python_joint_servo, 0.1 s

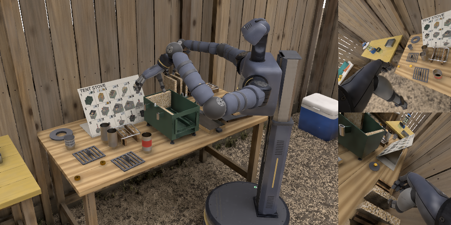R joints 71 73 -68 54 117 -73 -66, 532 -584 922, 0 0 -100, 77 64 0, 31, tips 15 24 124, 21 70 125, 4 70 125, -13 70 122, -28 73 109. L joints 98 51 -61 97 73 -98 40, 566 273 1174, 0 0 -100, -100 0 0, 96, tips 15 12 123, 21 -106 124, 4 -106 125, -13 -107 122, -28 -104 102. Torso joints 650. Base. Camera 383 1766 1836, 6 -89 -46, -100 -7 1
right.servo_j([1.237, 1.280, -1.188, 0.940, 2.041, -1.268, -1.147])
right.gripper.move(0.031)
right.move_thumb(0.015, 0.024, 0.124)
right.move_index(0.021, 0.070, 0.125)
right.move_middle(0.004, 0.070, 0.125)
right.move_ring(-0.013, 0.070, 0.122)
right.move_little(-0.028, 0.073, 0.109)
left.servo_j([1.709, 0.898, -1.056, 1.699, 1.276, -1.708, 0.701])
left.gripper.move(0.096)
left.move_thumb(0.015, 0.012, 0.123)
left.move_index(0.021, -0.106, 0.124)
left.move_middle(0.004, -0.106, 0.125)
left.move_ring(-0.013, -0.107, 0.122)
left.move_little(-0.028, -0.104, 0.102)
torso.move(0.650)
base.move(0.000, 0.000, 0.000)

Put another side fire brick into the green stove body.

right.servo_j([1.240, 1.273, -1.187, 0.924, 2.033, -1.271, -1.152])
